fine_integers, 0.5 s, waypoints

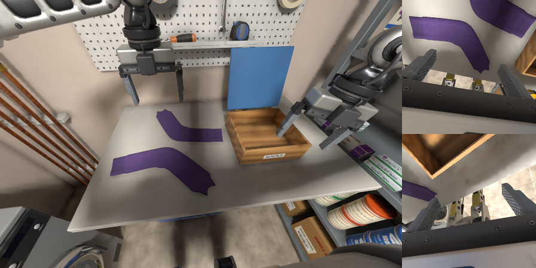R 317 -312 190, -1 20 -98, -37 -91 -18, 110. L 462 55 259, 0 0 -100, 0 -100 0, 110. Base. Head -8 46. Camera 120 -12 451, 69 -10 -72, -14 -99 0
31686,-31186,19037,-28954,5462,744,11000,46214,5548,25870,-31398,-18,-33,11000,0,0,0,-1449,7978

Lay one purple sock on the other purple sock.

30962,-23150,20762,-31070,3469,-1568,11000,46244,5408,25719,-31445,-361,-17,11000,5,2,4,-1460,7952
